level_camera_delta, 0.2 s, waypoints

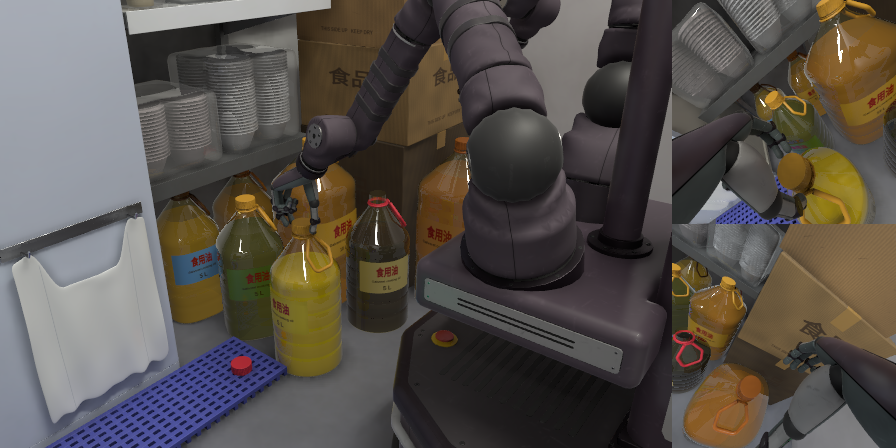R 355 353 1465, 0 100 0, -63 0 78, 114, tips 15 -24 137, 21 109 141, 4 109 141, -13 110 136, -28 111 118. L -91 553 1205, 0 100 0, 75 0 -66, 58, tips 15 -5 140, 24 -78 140, 6 -79 141, -9 -32 70, -22 -31 63. Camera 912, -1 42 91, 100 2 0

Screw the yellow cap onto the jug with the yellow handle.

Rt500500500 L500500500500500500490t500495500i500505500m500505500l499500500
